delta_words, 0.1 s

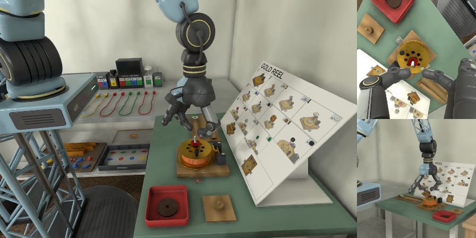R 39 308 487, 1 100 0, -67 1 74, 24, tips 0 -25 158, 30 112 167, 0 22 160, -30 112 168. Camera 420, -2 47 88, 100 4 0

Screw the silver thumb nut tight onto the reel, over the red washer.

R right 4 down 3 away 44 ccw 8 close 1t500501500i500507495m500501500r500507495
